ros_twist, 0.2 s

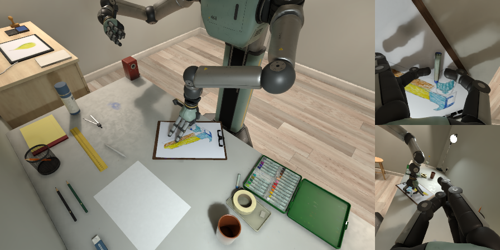R 511 -266 342, 25 97 -7, 88 -20 43, 0, tips 0 22 137, 23 9 155, 0 31 157, -23 9 155. L 468 97 4, 5 -8 -100, -100 -6 -5, 24, tips 0 22 128, 23 -101 131, 0 -20 131, -23 -101 131. Camera 941 553 722, -49 -48 -73, -70 72 0

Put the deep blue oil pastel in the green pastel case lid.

right_twist: {linear: {x: 0.000, y: 0.000, z: 0.000}, angular: {x: 0.00, y: 0.00, z: 0.00}}
right_gripper: {position: 0.000}
right_thumb: {thumb_x: 0.000, thumb_y: -0.004, thumb_z: 0.008}
right_index: {index_x: 0.000, index_y: 0.000, index_z: 0.000}
right_middle: {middle_x: 0.000, middle_y: 0.000, middle_z: 0.000}
right_ring: {ring_x: 0.000, ring_y: 0.000, ring_z: 0.000}
left_twist: {linear: {x: 0.003, y: -0.004, z: 0.000}, angular: {x: 0.00, y: 0.00, z: 0.00}}
left_gripper: {position: 0.024}
left_thumb: {thumb_x: 0.000, thumb_y: 0.000, thumb_z: 0.000}
left_index: {index_x: 0.000, index_y: 0.000, index_z: 0.000}
left_middle: {middle_x: 0.000, middle_y: 0.000, middle_z: 0.000}
left_ring: {ring_x: 0.000, ring_y: 0.000, ring_z: 0.000}
